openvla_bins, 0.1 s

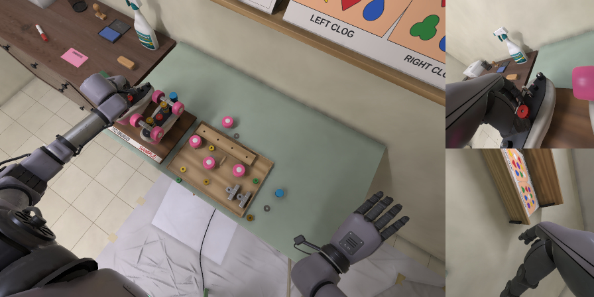R 369 165 547, 82 -18 54, 18 -82 -54, 96, tips 15 -12 123, 26 105 124, 5 106 125, -16 106 122, -40 102 103. L -369 -200 857, 0 36 93, 21 91 -35, 34, tips 15 -23 124, 23 -74 125, 5 -71 125, -11 -40 65, -27 -37 59. Base. Head 33 69. Camera 869, 0 -36 -93

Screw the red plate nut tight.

128 128 128 128 128 128 255 128 128 128 128 128 128 128 128 128 128 128 128 128 128 128 128 128 128 128 121 110 86 128 128 128 128 128 128 128 128 128 128 128 128 128 128 128 128 128 128 128 128
